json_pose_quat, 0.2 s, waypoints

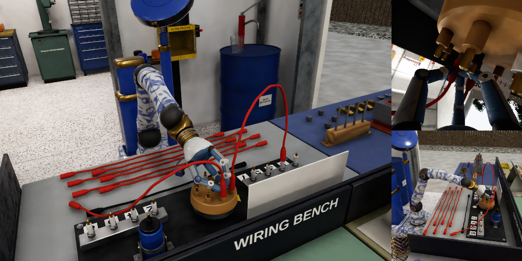R 723 15 126, 87 17 -46, -18 98 3, 8, tips 0 -15 145, 7 9 145, -3 9 142. Base. Camera 1258 -283 592, -82 36 -45, 42 91 -4
{"arm": {"position": [0.723, 0.015, 0.126], "rotation": [0.517, -0.069, 0.851, 0.061], "gripper": 0.008, "thumb": [0.000, -0.015, 0.145], "index": [0.007, 0.009, 0.145], "middle": [-0.003, 0.009, 0.142]}, "base": [0.000, 0.000, 0.000]}

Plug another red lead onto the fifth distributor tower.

{"arm": {"position": [0.723, 0.015, 0.127], "gripper": 0.012, "thumb": [0.000, 0.008, 0.131], "index": [-0.016, -0.010, 0.122], "middle": [0.015, -0.009, 0.124]}}
